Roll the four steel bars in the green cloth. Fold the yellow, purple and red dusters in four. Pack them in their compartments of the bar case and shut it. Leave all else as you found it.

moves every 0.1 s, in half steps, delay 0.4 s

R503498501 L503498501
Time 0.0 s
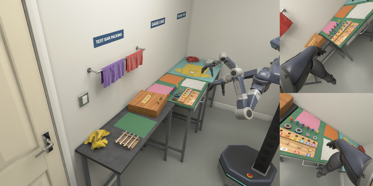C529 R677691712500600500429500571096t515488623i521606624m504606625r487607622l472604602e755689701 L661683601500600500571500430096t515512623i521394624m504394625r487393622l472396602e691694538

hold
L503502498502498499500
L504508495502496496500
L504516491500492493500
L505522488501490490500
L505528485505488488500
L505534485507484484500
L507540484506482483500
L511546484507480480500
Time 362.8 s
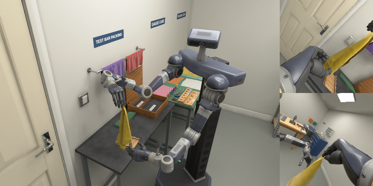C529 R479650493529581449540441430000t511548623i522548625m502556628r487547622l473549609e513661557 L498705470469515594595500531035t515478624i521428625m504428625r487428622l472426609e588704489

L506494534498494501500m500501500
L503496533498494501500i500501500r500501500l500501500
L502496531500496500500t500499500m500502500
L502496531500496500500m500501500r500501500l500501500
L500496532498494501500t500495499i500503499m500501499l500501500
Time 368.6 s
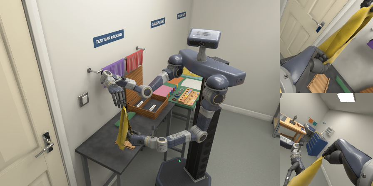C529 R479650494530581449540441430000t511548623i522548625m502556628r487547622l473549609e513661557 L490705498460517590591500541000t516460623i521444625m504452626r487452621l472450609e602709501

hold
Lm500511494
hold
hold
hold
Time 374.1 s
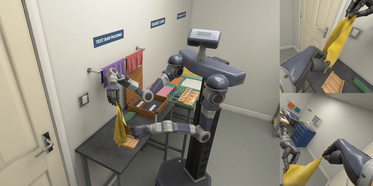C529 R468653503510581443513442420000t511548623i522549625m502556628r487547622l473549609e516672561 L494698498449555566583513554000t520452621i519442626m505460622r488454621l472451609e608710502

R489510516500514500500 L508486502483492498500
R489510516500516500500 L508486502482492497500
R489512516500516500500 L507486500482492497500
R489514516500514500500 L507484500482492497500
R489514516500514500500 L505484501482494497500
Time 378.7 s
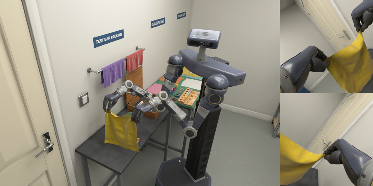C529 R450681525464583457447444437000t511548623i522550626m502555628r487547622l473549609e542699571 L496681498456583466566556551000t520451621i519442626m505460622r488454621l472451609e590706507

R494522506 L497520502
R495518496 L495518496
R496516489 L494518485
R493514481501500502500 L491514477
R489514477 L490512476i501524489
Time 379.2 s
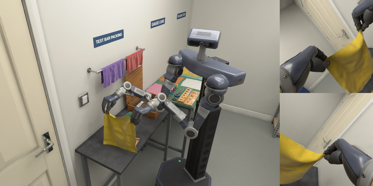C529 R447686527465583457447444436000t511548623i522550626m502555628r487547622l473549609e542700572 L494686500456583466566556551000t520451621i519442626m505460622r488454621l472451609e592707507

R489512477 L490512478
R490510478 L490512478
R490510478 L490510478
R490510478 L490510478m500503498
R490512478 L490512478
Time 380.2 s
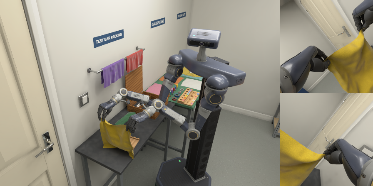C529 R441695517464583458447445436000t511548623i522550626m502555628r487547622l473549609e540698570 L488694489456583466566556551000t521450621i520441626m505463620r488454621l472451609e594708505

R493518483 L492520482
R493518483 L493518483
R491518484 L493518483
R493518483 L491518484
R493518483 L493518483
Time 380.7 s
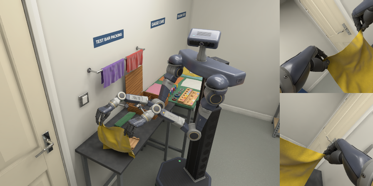C529 R438700512464583458447445436000t511548623i522550626m502555628r487547622l473549609e539697569 L485700484456583466566556551000t519448620i520439627m505463620r488454621l472451609e595708504

R493518483 L493518483
R493518483 L493518483
R491518484 L493518483
R492516486 L494516485
R495514487e494490490 L495514487
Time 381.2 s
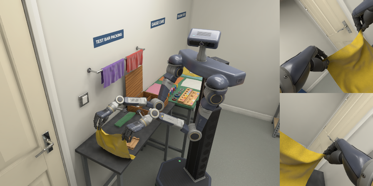C529 R435705507464583458447445436000t511548623i522550626m502555628r487547622l473549609e538696568 L482705480456583466566556551000t518447620i520439627m505463620r488454621l472451609e595708503

R497510490e496490489 L497510490
R499508491 L498508492
hold
hold
hold
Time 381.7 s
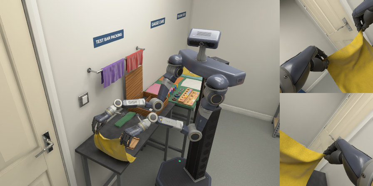C529 R433710503464583458447445436000t511548623i522550626m502555628r487547622l473549609e536694566 L480710476456583466566556551000t518447620i520439627m505463620r488454621l472451609e595708502

hold
R501498502
hold
R501498502
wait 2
R500494500 L500494500
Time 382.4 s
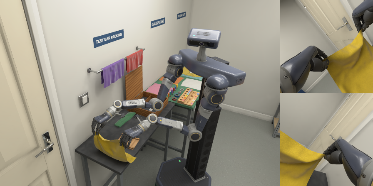C529 R432711502464583458447445436000t511548623i522550626m502555628r487547622l473549609e536693565 L479711475456583466566556551000t518447620i520439627m505463620r488454621l472451609e595708502

R499488498 L498488497500498500500
R498480497500502500500 L497482495
R497476495 L496478493
R495472491 L495474491500498500500e481494507
R493472492498502501500 L495472491
R494474494 L494472494
R496474493 L496476493
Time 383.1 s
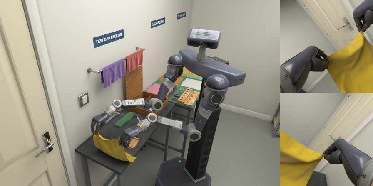C529 R432709502464583458446445436000t511548623i522550626m502555628r487547622l473549609e535692565 L479709474456583466565556551000t518447620i520439627m505463620r488454621l472451609e593707502

R497478495 L497480495500498500500
R498486497 L500486496
R500490500500502500500 L501492497
hold
R503498501
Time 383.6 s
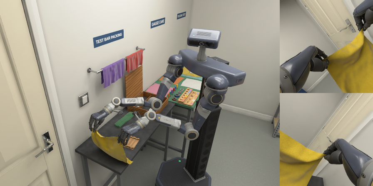C529 R430702499463583458446444437000t511548623i522550626m502555628r487547622l473549609e533690563 L477702472457583465565556552000t518447620i520439627m505463620r488454621l472451609e589706503

hold
hold
hold
hold
hold
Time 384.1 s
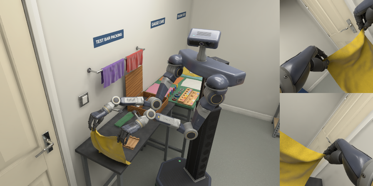C529 R429700499463583458445444438000t511548623i522550626m502555628r487547622l473549609e532689562 L476700471457583465564555553000t518447620i520439627m505463620r488454621l472451609e588705503

B502501500
B509507500
B522515500
L499502494 B533523500
B539528500
B540528500
B534524500
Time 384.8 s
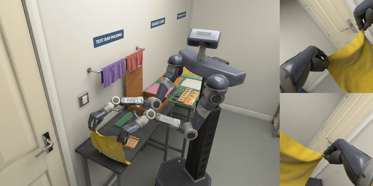C529 R428700498463583458445444438000t511548623i522550626m502555628r487547622l473549609e531689560 L476700470457583465564556552000t518447620i520439627m505463620r488454621l472451609e587705501

B523516500
B509507499
hold
hold
hold
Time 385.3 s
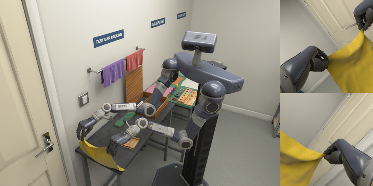C529 R415701475463583458445445437000t511548623i522550626m502555628r487547622l473549609e519689540 L463701448457584465565555553000t518447620i520439627m505463620r488454621l472451609e575705481

hold
hold
hold
hold
hold
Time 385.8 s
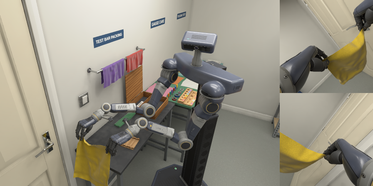C529 R415700476463583458445444438000t511548623i522550626m502555628r487547622l473549609e518689538 L463700448457583465564556552000t518447620i520439627m505463620r488454621l472451609e574705479

hold
hold
hold
hold
hold
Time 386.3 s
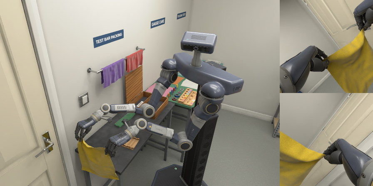C529 R415700475463583458445444438000t511548623i522550626m502555628r487547622l473549609e518689538 L462700447457583465564556553000t518447620i520439627m505463620r488454621l472451609e573705479

hold
hold
hold
hold
hold
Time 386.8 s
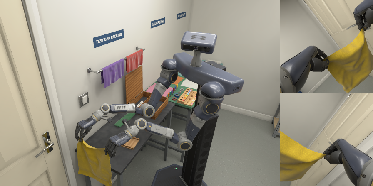C529 R415700475463583458445444438000t511548623i522550626m502555628r487547622l473549609e518689538 L462700447457583465565555553000t518447620i520439627m505463620r488454621l472451609e573705479

hold
hold
hold
hold
hold
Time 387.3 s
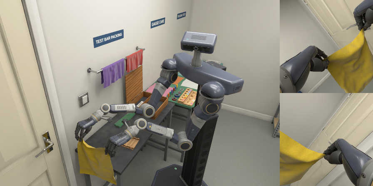C529 R415700475463583458445444438000t511548623i522550626m502555628r487547622l473549609e518689538 L462700447457583465565555552000t518447620i520439627m505463620r488454621l472451609e573705479

hold
hold
hold
hold
hold
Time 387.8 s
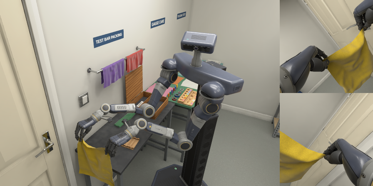C529 R415700475463583458445444438000t511548623i522550626m502555628r487547622l473549609e518689538 L462700447457583465565555552000t518447620i520439627m505463620r488454621l472451609e573705479

hold
hold
hold
hold
hold
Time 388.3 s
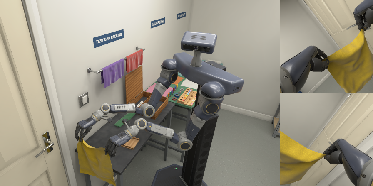C529 R415700475463583458445444438000t511548623i522550626m502555628r487547622l473549609e518689538 L462700447457583465565555552000t518447620i520439627m505463620r488454621l472451609e573705479

hold
hold
hold
hold
hold
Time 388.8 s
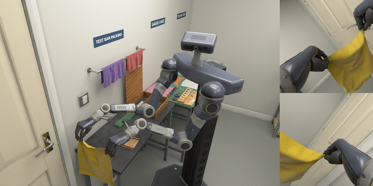C529 R415700475463583458445444438000t511548623i522550626m502555628r487547622l473549609e518689538 L462700447457583465565555552000t518447620i520439627m505463620r488454621l472451609e573705479

R506500506 L506502506
R510504513 L510504513
R514508520 L514506520
R516510523 L516510523
R520510526 L518510527500498500500
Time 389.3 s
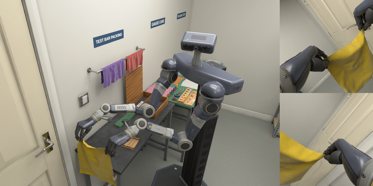C529 R415700475463583458445444438000t511548623i522550626m502555628r487547622l473549609e518689538 L462700447457583465565555552000t518447620i520439627m505463620r488454621l472451609e573705479

R522510529 L518510531
R521508532 L519510533
R521506532500498500500 L521508532
R521506532 L521504532
R519504533 L521502532500498500500
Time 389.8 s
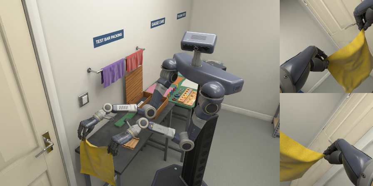C529 R418703480463583458445444438000t511548623i522550626m502555628r487547622l473549609e521693540 L465703452457583465564555553000t518447620i520439627m505463620r488454621l472451609e577707479

R519500533 L519500533
R519500533 L519500533
R521500532 L521500532
R521498532 L521500532
R521500532 L521500532
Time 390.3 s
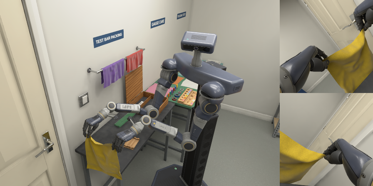C529 R423705488463583458446444437000t511548623i522550626m502555628r487547622l473549609e526698545 L470705461457583464564556553000t518447620i520439627m505463620r488454621l472451609e581708480

R521500532502500499500 L521500532
R521498532502500496500 L521500532501500497500
R519500533502500496500 L521500532502500496500
R519500533503500498500 L520500534504500495500
R521500532505500497500 L519500533504500495500
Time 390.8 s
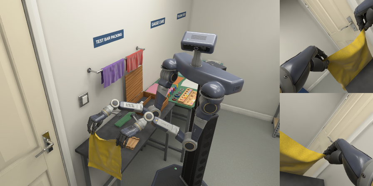C529 R428705497463583458446444437000t511548623i522550626m502555628r487547622l473549609e531702550 L475705470457583464563556553000t518447620i520439627m505463620r488454621l472451609e584708481

R519500528504500495500 L518498531502500496500
R518504527504500495500 L518502527504500495500
R518512527504500495500 L517512525504500495500
R515518526506500494500 L517520525504500495500
R516526523507500496500 L516526523506500494500
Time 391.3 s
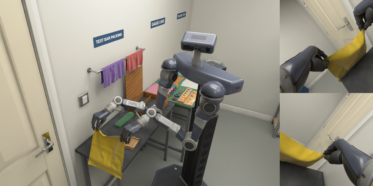C529 R433705506465585460444447436000t511548623i522550626m502555628r487547622l473549609e534704553 L480705479460585466565552555000t518447620i520439627m505463620r488454621l472451609e585709482

R515528521505500497500 L515528521506500494500
R515528521506500494500 L515530521505500492500
R514526520508500493500 L513528522505500492500
R514528520508500493500 L512528521505500492500
R512530516508500493500 L512528516507500491500
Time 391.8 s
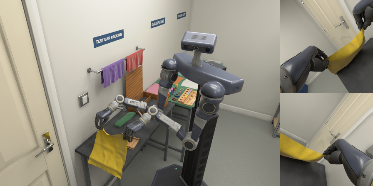C529 R437710513469588464442453433000t511548623i522550626m502555628r487547622l473549609e537706556 L484709486464588470567547557000t518447620i520440627m505463620r488454621l472451609e585709482

R507528508508500493500 L508530509508500493500
R502526499508500493500 L503528501508500493500
R496526489508500493500 L496528489507500491500
R491526480509500495500 L491526480507500491500
R487526473509500495500 L487526473507500491500
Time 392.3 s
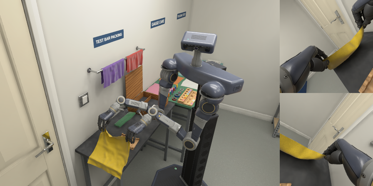C529 R441719519475592471439461430000t511549623i522550626m502555628r487547622l473549609e539707559 L488719492471592475571539559000t518447620i521440627m505463620r488454621l472451609e586709483

R486526471508500493500e481490476 L487526473508500493500
R487524473506500494500 L487524473506500494500
R489522474507500496500 L486522476506500494500
R489522477507500496500 L488522475504500495500
R489522477507502496500 L488524475504500495500
